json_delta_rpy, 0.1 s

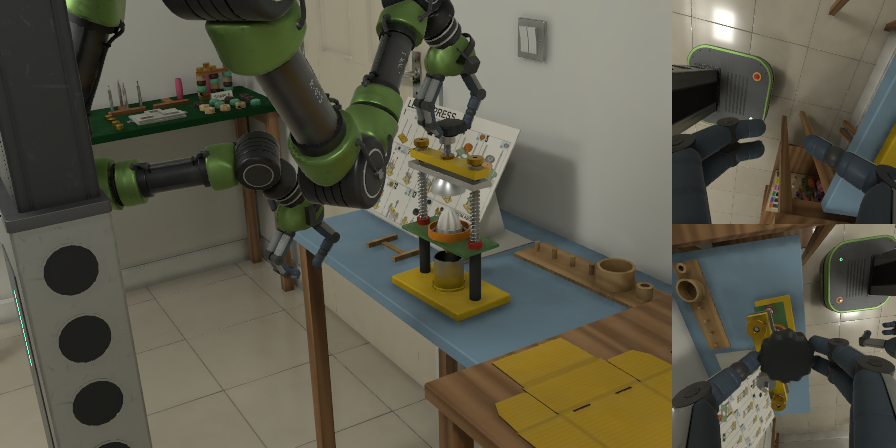R 565 74 361, 1 1 -100, -100 3 -1, 47, tips 0 -31 144, 12 33 147, -12 34 146. L 303 155 122, 0 0 -100, 99 13 0, 34, tips 0 27 130, 12 -25 131, -12 -25 131. Base. Camera -228 -1056 732, 41 83 -37, 88 -47 -7

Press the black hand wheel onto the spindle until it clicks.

{"right": {"position": {"x": 7.3, "y": 21.2, "z": 3.5}, "rotation": {"roll": 0.1, "pitch": -0.1, "yaw": 0.3}, "grip": 0.26}}
